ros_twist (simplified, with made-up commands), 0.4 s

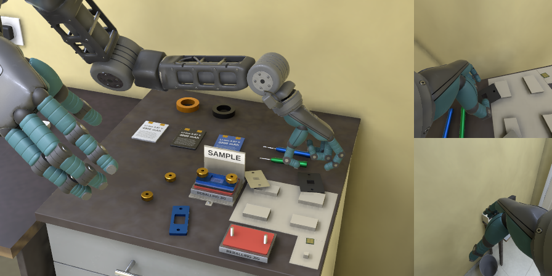R 571 -59 1243, 46 52 -72, 81 -58 10, 96, tips 15 -12 123, 21 106 124, 4 106 125, -13 107 122. L 497 541 846, 12 -23 -97, -82 -57 3, 32, tips 15 -15 108, 15 -80 109, 6 -43 74, -10 -40 66. Base. Camera 966 -362 1547, -54 65 -53, 77 64 -1

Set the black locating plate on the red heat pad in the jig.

right_twist: {linear: {x: 0.000, y: 0.000, z: 0.000}, angular: {x: 0.00, y: 0.00, z: 0.00}}
right_gripper: {position: 0.096}
right_thumb: {thumb_x: 0.000, thumb_y: 0.000, thumb_z: 0.000}
right_index: {index_x: 0.000, index_y: 0.000, index_z: 0.000}
right_middle: {middle_x: 0.000, middle_y: 0.000, middle_z: 0.000}
right_ring: {ring_x: 0.000, ring_y: 0.000, ring_z: 0.000}
left_twist: {linear: {x: 0.000, y: 0.005, z: -0.004}, angular: {x: -0.03, y: 0.01, z: 0.03}}
left_gripper: {position: 0.032}
left_thumb: {thumb_x: 0.000, thumb_y: 0.000, thumb_z: 0.000}
left_index: {index_x: 0.000, index_y: 0.000, index_z: 0.000}
left_middle: {middle_x: 0.000, middle_y: 0.000, middle_z: 0.000}
left_ring: {ring_x: 0.000, ring_y: 0.000, ring_z: 0.000}
cmd_vel: {linear: {x: 0.000, y: 0.000}, angular: {z: 0.000}}
